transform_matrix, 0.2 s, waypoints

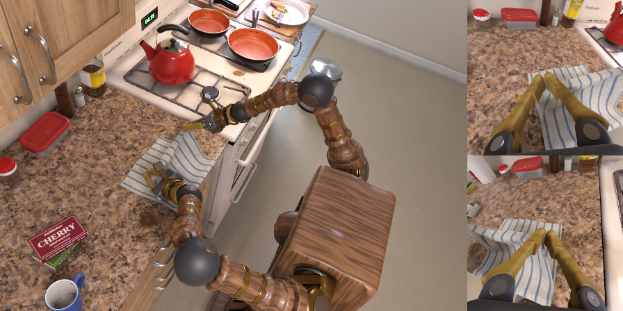R 593 -191 136, 78 30 -54, 8 -92 -39, 0. L 596 42 129, 82 -33 -46, -15 -91 38, 1. Camera 210 629 1128, 15 -62 -77, -90 -41 16
right matrix: 0.615 0.077 0.785 0.593 -0.266 -0.917 0.298 -0.191 0.742 -0.392 -0.544 0.136; gripper: 0.000
left matrix: 0.546 -0.153 0.824 0.596 0.242 -0.913 -0.330 0.042 0.802 0.379 -0.461 0.129; gripper: 0.001

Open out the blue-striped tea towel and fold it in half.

right matrix: 0.697 0.073 0.713 0.633 -0.261 -0.900 0.348 -0.191 0.668 -0.429 -0.609 0.089
left matrix: 0.641 -0.149 0.753 0.638 0.238 -0.894 -0.380 0.043 0.729 0.423 -0.538 0.083; gripper: 0.000
